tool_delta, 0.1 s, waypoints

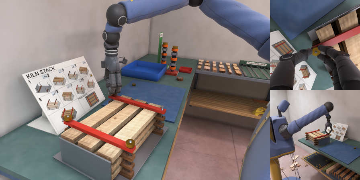R -101 359 837, 0 100 0, 51 0 -86, 16, tips 0 -20 176, 15 19 178, -15 18 177. Base. Camera 1372, 2 39 92, 100 -5 0

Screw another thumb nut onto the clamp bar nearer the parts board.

R502501500500500549486t500519492i500483494m500483494 B500501500
